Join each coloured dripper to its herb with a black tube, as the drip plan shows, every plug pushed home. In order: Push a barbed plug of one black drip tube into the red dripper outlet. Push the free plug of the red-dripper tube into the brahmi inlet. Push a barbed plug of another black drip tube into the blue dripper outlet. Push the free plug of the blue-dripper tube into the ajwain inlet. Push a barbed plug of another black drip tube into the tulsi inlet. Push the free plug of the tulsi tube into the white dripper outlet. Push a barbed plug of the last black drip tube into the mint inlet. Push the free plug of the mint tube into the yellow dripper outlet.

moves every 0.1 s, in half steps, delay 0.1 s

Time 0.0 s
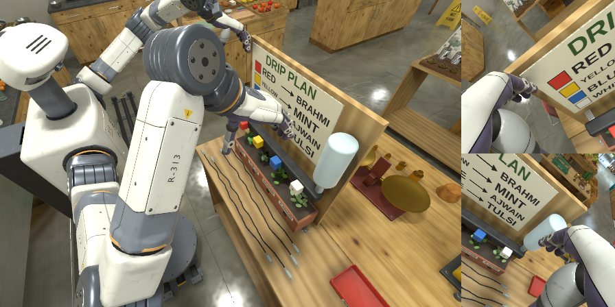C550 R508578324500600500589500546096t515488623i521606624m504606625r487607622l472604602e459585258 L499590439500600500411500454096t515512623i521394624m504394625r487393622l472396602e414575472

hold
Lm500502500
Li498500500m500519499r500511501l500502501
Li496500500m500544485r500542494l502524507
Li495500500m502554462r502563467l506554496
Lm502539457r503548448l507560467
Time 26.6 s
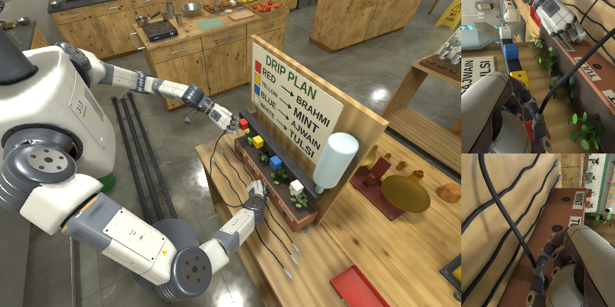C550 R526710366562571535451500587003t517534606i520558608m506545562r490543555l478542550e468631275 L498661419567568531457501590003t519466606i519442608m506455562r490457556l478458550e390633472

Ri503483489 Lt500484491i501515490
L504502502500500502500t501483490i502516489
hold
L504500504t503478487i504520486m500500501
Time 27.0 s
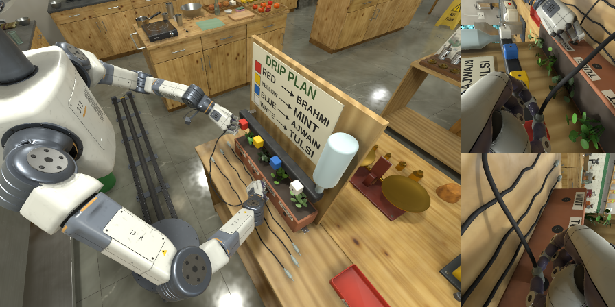C550 R526710366562571535451500587003t517534607i518558608m506545562r490543555l478542550e468631275 L498661419566568531457501590003t518466606i519442608m506455562r490457556l478458551e390633472

L506500504t503473482i505525481
L506500506t504473481i506525480
L509500507t503472480i506526479
hold
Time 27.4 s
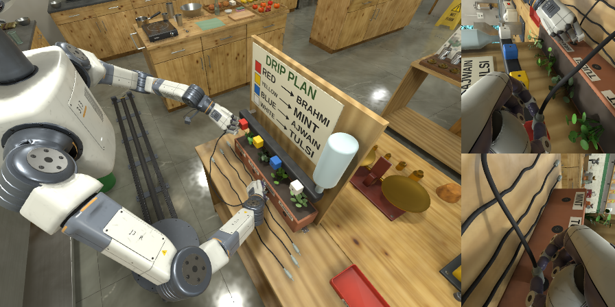C550 R526710366562571535451500587003t517534607i518558608m506545562r490543555l478542550e468631275 L498661419566568531457500590002t518466606i519442608m506455563r490457556l478458551e391633472

L511502509
L513502511
L515502511
L513500511
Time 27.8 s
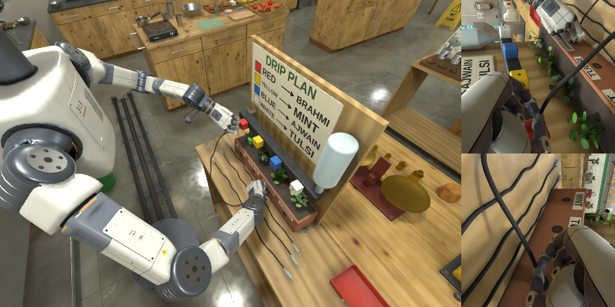C550 R526710366562571535451500587003t517534607i518558608m506545562r490543555l478542550e468631275 L499661419566568531457500590002t518465607i519441608m506455563r490457556l478458551e391632472

L515500513
L517502515
L519502517
L519502519
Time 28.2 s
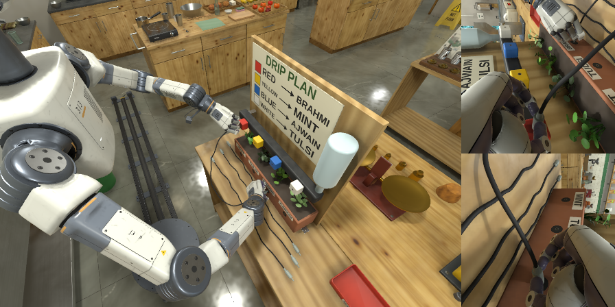C550 R526709366562570535451500587003t517534607i518558608m506545562r490543555l478542550e468631275 L499661420566569530458501591002t519465606i519441608m506455563r490457556l478458551e392632472

L521502519
L524502520
L523504518
L521502519
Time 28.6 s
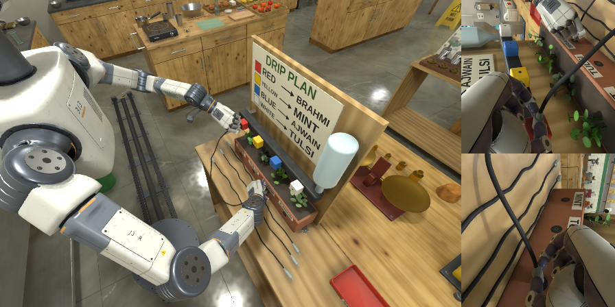C550 R526709366562570535451500587003t517534607i518558608m506545562r490543555l478542550e468631275 L501661420566569530458501591002t519465606i519441608m506455563r490457556l478458551e392632472

hold
hold
L513502511
L509502507
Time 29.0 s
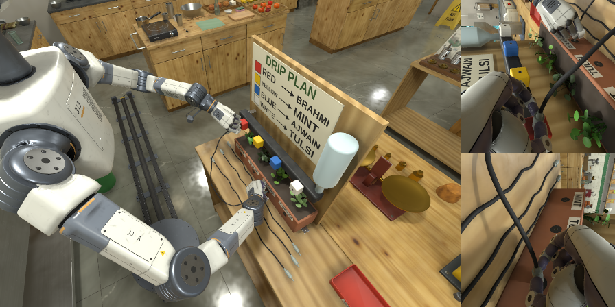C550 R526709366562570535451500587003t517534607i518558608m506545562r490543555l478542550e468631275 L501661420566569530458501591002t519465606i519441608m506455563r490457556l478458551e393632472

L506502506
Rt501519488
hold
hold
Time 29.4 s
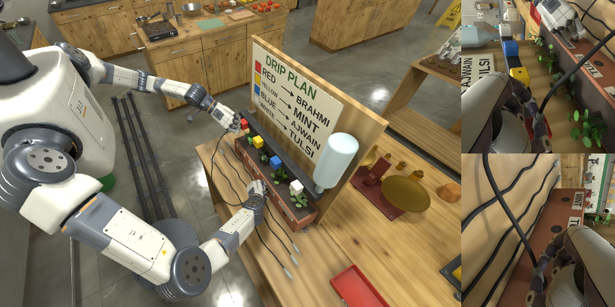C550 R526709366562570535451500587003t517534607i518558608m506545562r490543555l478542550e468631275 L501661420566568531457500590002t519465606i519441608m506455563r490457556l478458551e392632472

hold
hold
hold
R506502502t502522486i504481487m500500501
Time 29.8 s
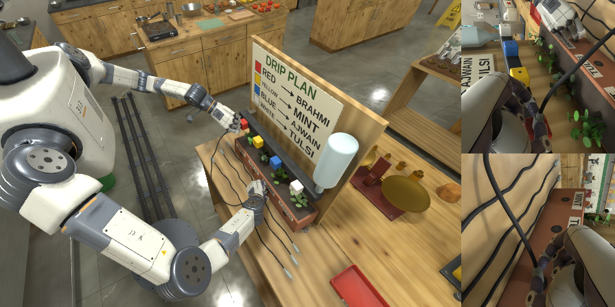C550 R526709366562570535451500587003t517534607i518558608m506545562r490543555l478542550e468631275 L501661420566568531457500590002t519465607i519441608m506455563r490457556l478458551e392632472

R508502503t504527479i506476481
Rt504528478i506475480
R510502505t504529478i506474480
R512502505
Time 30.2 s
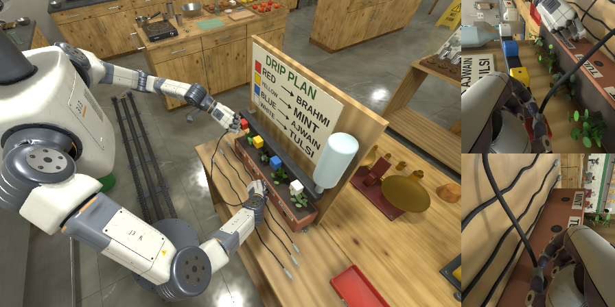C550 R526709366562570535451500587003t518534606i519558608m506546563r490543555l478542550e468631275 L501661420566568531457500590002t519465607i519441608m506455563r490457556l478458551e392632472

R514500505
R514500505
R516500505
R519500507
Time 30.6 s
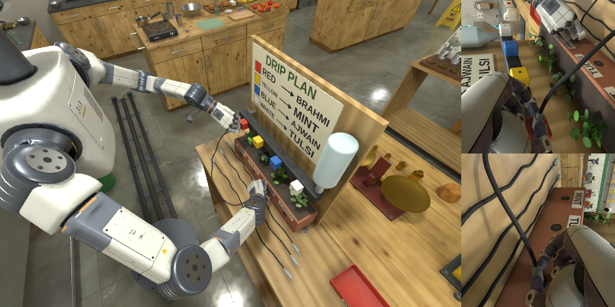C550 R527709366562571535451500587003t518535607i518559609m506546563r490543555l478542550e469631275 L500661420566568531457500590002t519465607i519441608m506455563r490457556l478458551e392632472

R521500507
R523500506
R523500508
R525500508
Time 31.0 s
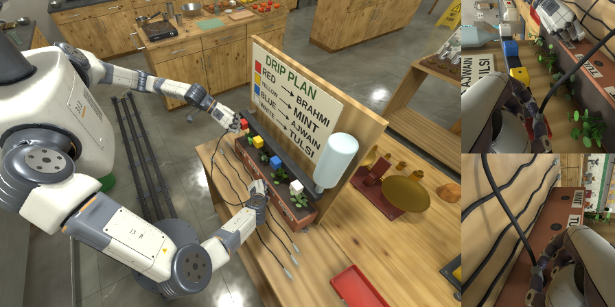C550 R527709367561571535451500587002t519535606i518559608m506546563r490543555l478542550e469631276 L500661420566568531457500590002t519465607i519441608m506455563r490457556l478458551e392632472

R527500510
R523502508t503528479i507473478
R523500508
R525500508
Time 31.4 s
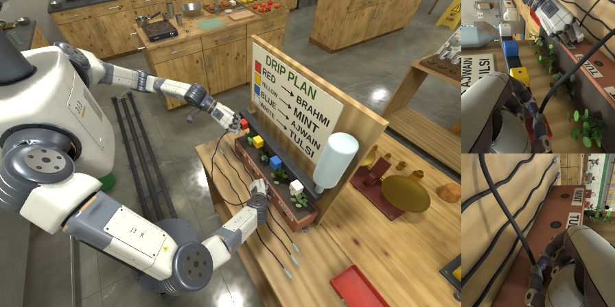C550 R529709367561571535451500587002t519535606i518559608m506546563r490543555l478542550e469631277 L500661420566568531457500590002t519465607i519441608m506455563r490457556l478458551e392632472

hold
R515502507
R506502504
R504504504
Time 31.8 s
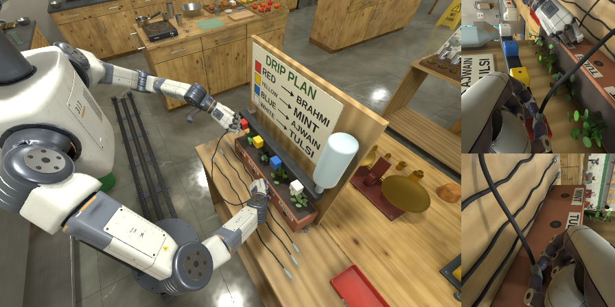C550 R529709367562571535451500587002t520535606i518559608m506546563r490543555l478542550e469631277 L500661420566568531457500590002t519465607i519441608m506455563r490457556l478458551e392632472

hold
hold
R502502502 L504502506
R498502502 L502502502
R496502500 L498502500
